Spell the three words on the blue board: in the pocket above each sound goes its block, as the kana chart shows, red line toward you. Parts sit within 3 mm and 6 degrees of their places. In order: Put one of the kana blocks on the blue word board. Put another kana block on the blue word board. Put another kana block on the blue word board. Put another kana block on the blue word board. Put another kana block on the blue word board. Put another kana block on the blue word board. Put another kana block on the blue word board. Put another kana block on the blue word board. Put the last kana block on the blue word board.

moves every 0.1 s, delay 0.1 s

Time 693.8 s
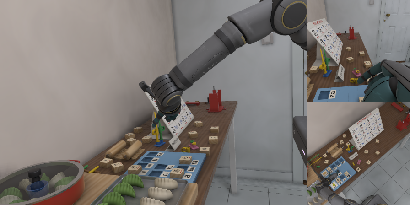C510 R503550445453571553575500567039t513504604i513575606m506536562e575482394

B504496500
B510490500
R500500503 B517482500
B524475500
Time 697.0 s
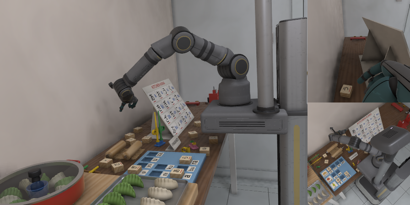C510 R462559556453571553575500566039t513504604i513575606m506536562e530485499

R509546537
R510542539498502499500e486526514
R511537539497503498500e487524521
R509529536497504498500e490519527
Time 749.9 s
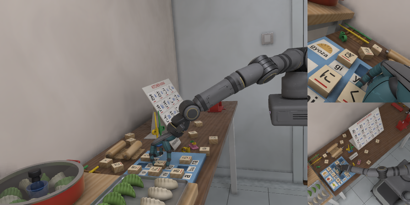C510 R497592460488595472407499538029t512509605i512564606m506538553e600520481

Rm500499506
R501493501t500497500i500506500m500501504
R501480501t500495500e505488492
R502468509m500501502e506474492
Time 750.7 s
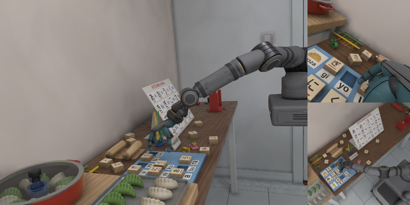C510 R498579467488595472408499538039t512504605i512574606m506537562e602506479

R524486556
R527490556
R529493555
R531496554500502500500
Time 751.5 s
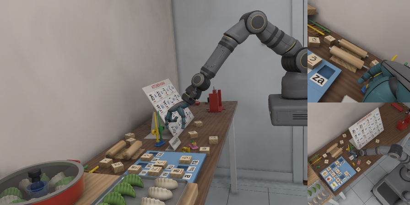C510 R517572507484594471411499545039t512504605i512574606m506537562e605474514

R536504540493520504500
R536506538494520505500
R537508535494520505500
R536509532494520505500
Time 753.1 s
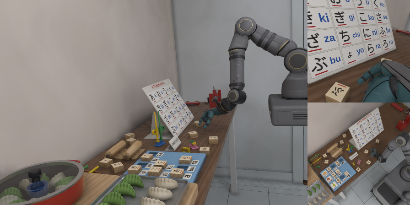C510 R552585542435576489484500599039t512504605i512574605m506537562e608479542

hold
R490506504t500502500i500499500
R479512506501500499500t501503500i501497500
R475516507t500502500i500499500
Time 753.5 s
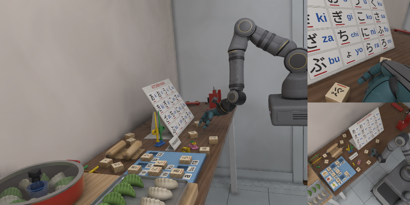C510 R550586543435575490485501599039t512504605i512574605m506537562e607480542

R479515506t500503500i500498500
R485513506500499500500t500507500i500493500m500500498
R489511504t500504500i500496500m499500500
R493509503t500503500i500496500
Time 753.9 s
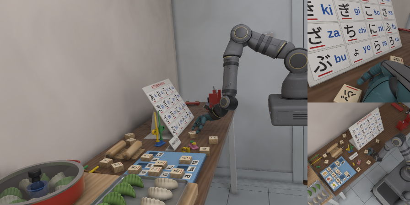C510 R542592545435576490485500599033t513508605i512571606m506537562e603486543

R496508502t500503500i500495500m500500501
Rt500503500
R499502501t500504500i500495500
Rt500504500i500494500
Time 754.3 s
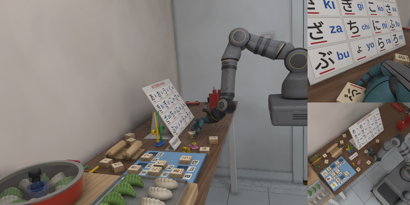C510 R540595545435576490485500599026t513512605i513565606m505537562e601489543

Rt500504500i500494500
R500499500t500501500i500497500
Rt500506499i501494499m500500499
Rt501511498i502489497m500500497
Rt501513498i502488497
Rt501515498i501487497m500500497
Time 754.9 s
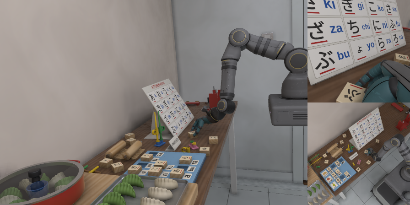C510 R540595545435576490485500599022t513514605i513561606m505537561e601489543

R500493501t501514497m500500497
R500481501
R501475501500504500500m500500497e511480498
R502478502500510500500
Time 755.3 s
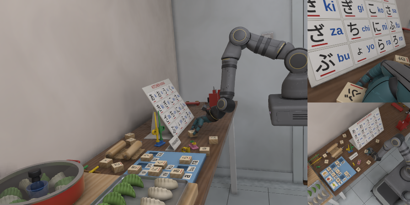C510 R540592545435576490485500599021t513515604i512561605m505537557e602487543

R504485505500516500500
R507490509500519500500m500500498
R511492513500521500500
R514493518500521500500
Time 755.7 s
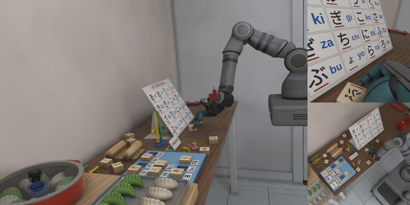C510 R541585547434576501502500600021t513515604i512561605m506537555e604483541

R517492523500521500500t500513498m500501498
R520492527500521500500
R522491530500521500500
R524492532500521499500
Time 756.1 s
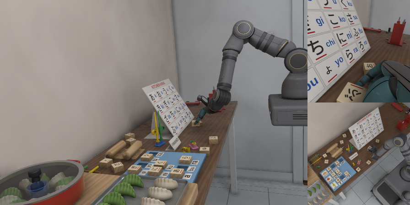C510 R547583556437575519528500596021t513515604i512560605m506538553e605481541

R527491535500521499500
R529491537500521500500
R531491539500521500500
R532491540501521500500e513495513
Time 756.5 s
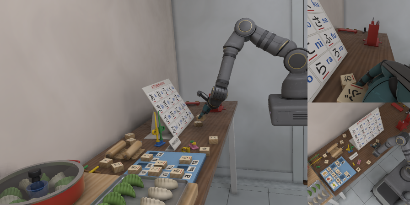C510 R557579569445576534553500585022t512515604i512560605m506538553e608479544

R533490541501521500500
R534490542500521500500
R534490542500521500500
R535491542500521500500
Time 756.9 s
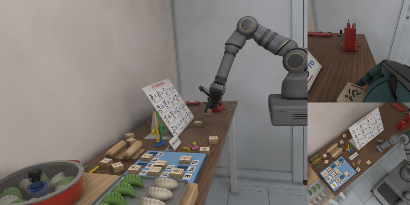C510 R569576585456575548574500568022t512515604i512560605m506538553e614477548

R536491542500521499500
R535491542500521500500
R534492539500521500500
R532494536500519500500
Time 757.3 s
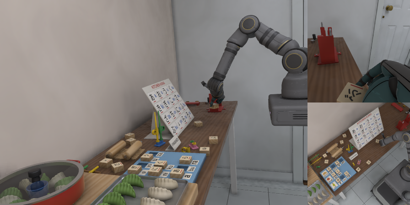C510 R583573601470576558589500545022t512515604i512560605m506538553e619475553

R524495527500515499500
R513497515
R504499505501503500500
hold
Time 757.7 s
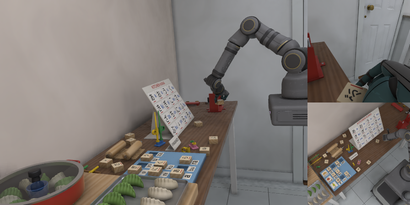C510 R592571612483576563596500527022t512515604i512560605m506538553e621476556

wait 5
R499500500
hold
hold
hold
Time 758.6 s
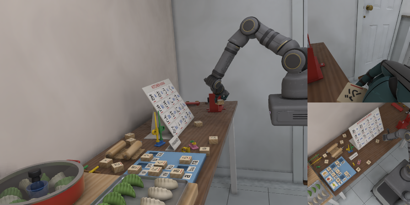C510 R592571612483575564596500526022t512515604i512560605m506538553e621477556

hold
B500503500
B501508500
R500499499 B501514500
B502520500
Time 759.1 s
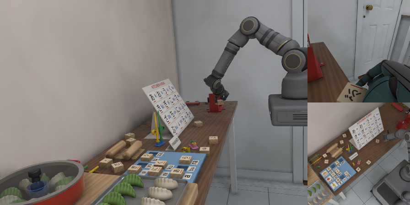C510 R591571611483575563596500526022t512515604i512560605m506538553e620477555

B502525500
B503531501
B504536501
B504542501
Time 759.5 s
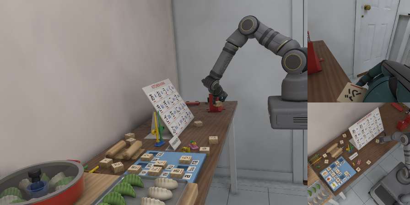C510 R586571600483575563596500527022t512515604i512560605m506538553e616477546

B504546500
B505551500
B505555501
B505559501
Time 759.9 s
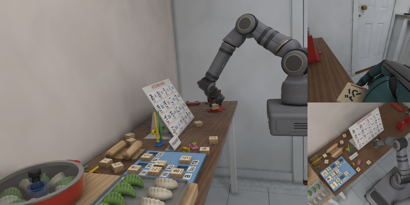C510 R577571582482575563596500527022t512515604i512560605m506538553e607477529

B506562501
B507565501
B507568501
B506571501
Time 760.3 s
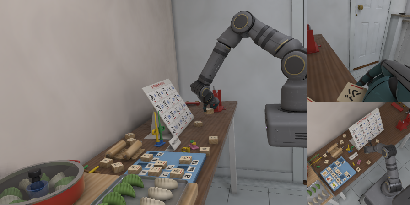C510 R564571558482575563596500527022t512515604i512560605m506538553e594477505

B506573501
B507574501
B507575501
B507576501
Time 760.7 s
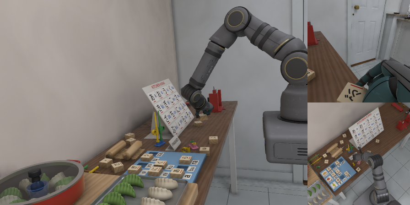C510 R549571530482575563596500527022t512515604i512560605m506538553e580477478

B507576501
B507576501
B507575501
B507574501
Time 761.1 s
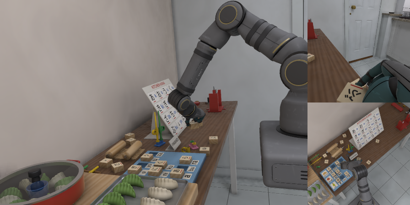C510 R534571501482575563596500527022t512515604i512560605m506538553e565477449

B507572501
B507570500
B507567500
B506564501
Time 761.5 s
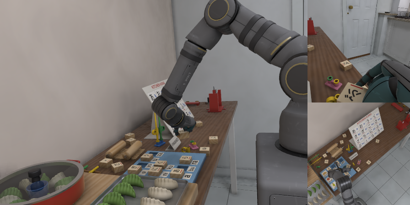C510 R520571474482575563596500528022t512515604i512560605m506538553e551477421

B505561501
B505557501
B505553501
B505549501
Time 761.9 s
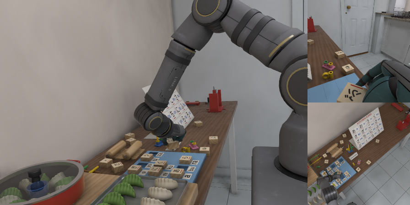C510 R508571451482575563596500528022t512515604i512560605m506538553e539477398

Rt502514498 B504544500
B504539500
B503534500
B503529501
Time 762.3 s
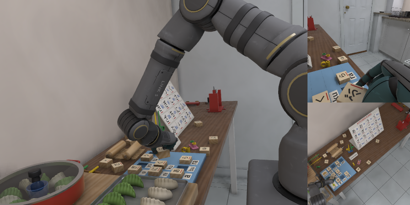C510 R500571435482575563596500528021t513515605i512561605m506538553e530477381

B502523501
B501517500
B501511500
B501506500
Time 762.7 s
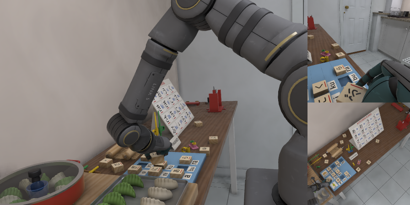C510 R496571426482575563596500528021t513515605i512561605m506538553e526477371

hold
hold
R510499512500506500500
R518498523500512500500
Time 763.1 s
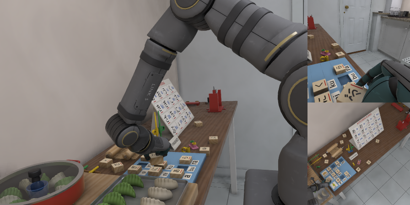C510 R496571426482575563596500528021t513515605i512561605m506538553e525477370

R525499532500517500500
R526501534500519500500
R525504533500519500500t500513498i502486497
R524506531500519500500
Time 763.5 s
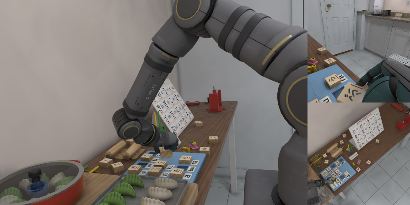C510 R505571438496575566600500506021t513515605i512561605m506538553e526480375

R520510527500519500500
R518514524500520500500
R513519519500519500500
R510522515500518500500
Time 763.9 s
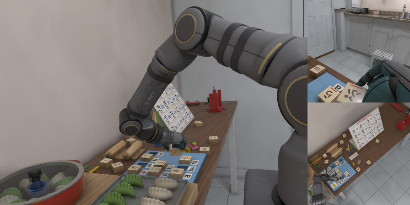C510 R513575448512576564598500481022t513515605i512560605m506538553e526489381

R506522510500515500500
R503519506501511500500
R501512503501506500500
hold
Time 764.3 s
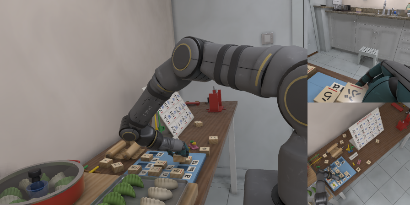C510 R515583451524575561593500464022t513515605i512560605m506538553e524503386

R500501500
hold
hold
R500506501
R501512501
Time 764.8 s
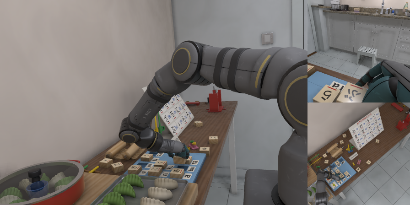C510 R515584451525575561593500463022t513515605i512560605m506538553e524505386

R502515501
R501514500
R500511500
R500508500
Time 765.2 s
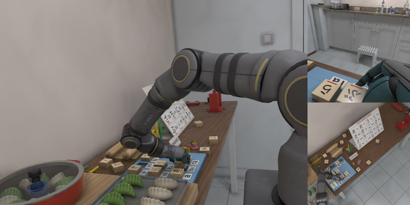C510 R516589452525575561593500463022t513515605i512560605m506538553e523509386

R500506500
R500505500
R500504500
hold
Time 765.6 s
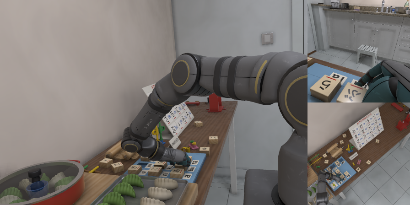C510 R516592452525575561593500463022t513515605i513560605m506538553e523511386

hold
hold
Rt501507499i501493499
Rt501500500i500499500
Rt500499500i500501500
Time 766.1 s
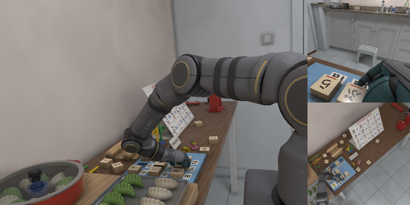C510 R516592452525575561593500463022t513515605i513560605m506538553e523512386

Rt500498500i500501500
Rt499498500i500502500
Rt500497500i500503500
Rt500495500i500507500m500499504
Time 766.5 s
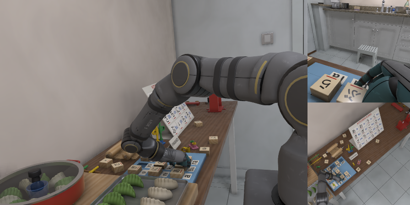C510 R516592452524575561593500463025t513513605i512563606m506538553e523512386

Rt500497500i500505500m500498506
Rt500499500m500499507
Rm500500505
R500493500t500496500i500506500m500500504
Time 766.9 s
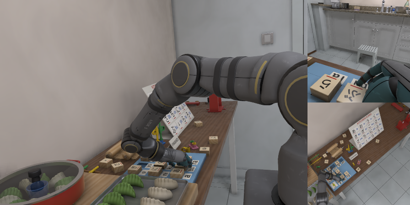C510 R516592452524575561593500463031t513509605i512568606m506536558e523512386

R500481500t500495500
R502468497500499500500
R507460491500496500500
R512464481500494500500
